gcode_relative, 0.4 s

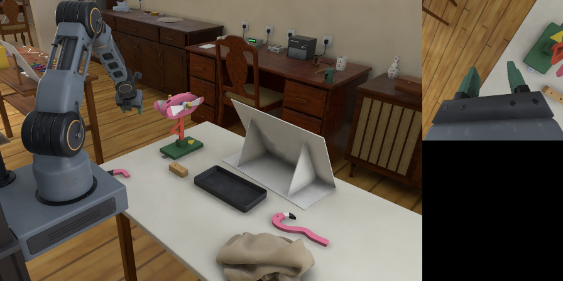R 495 329 987, 39 42 -82, 65 -75 -7, 54. Base. Camera -228 -827 1556, 63 62 -47, 70 -71 1

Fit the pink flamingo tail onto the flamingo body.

G91 G1 X-26.2 Y-10.7 Z-21.7 A-1.5 B1.5 C-10.6 S53.6
